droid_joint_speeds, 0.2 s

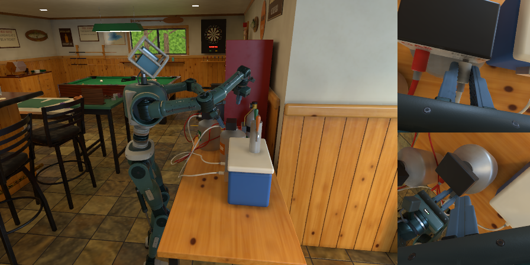R joints 97 16 -65 51 97 -100 3, 589 -73 1244, 2 41 -91, 61 -73 -31, 0. L joints 96 22 -100 103 64 -69 71, 515 7 1069, 50 -15 -85, -29 -96 0, 18. Torso joints 486. Base. Camera 146 -1487 1605, 13 93 -36, 99 -14 -1

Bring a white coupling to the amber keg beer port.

[-0.32, -0.45, 0.04, -0.87, -0.08, 0.33, -0.84, 1.00, 0.00, 0.01, 0.00, 0.00, 0.00, 0.00, 0.00, 1.00, 0.000, 0.000, 0.000, 0.00]
